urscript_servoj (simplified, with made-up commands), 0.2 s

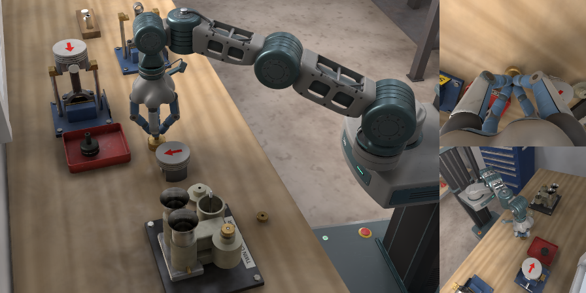R joints -50 74 63 27 -24 90 -83, 664 -62 63, 0 0 -100, 12 99 0, 7, tips 0 -14 157, 13 0 157, 0 12 157, -13 0 157. Torso joints 537. Camera 712 950 875, -16 -74 -65, -98 18 3
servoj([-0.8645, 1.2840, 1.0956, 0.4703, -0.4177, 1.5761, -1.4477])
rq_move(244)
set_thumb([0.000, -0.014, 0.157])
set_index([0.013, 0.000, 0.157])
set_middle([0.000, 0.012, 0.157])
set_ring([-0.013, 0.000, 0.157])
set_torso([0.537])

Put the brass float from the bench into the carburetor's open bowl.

servoj([-0.8656, 1.2884, 1.0753, 0.4982, -0.4195, 1.5609, -1.4492])
rq_move(255)
set_thumb([0.000, 0.001, 0.148])
set_index([-0.009, 0.000, 0.143])
set_middle([0.000, -0.008, 0.143])
set_ring([0.010, 0.000, 0.143])
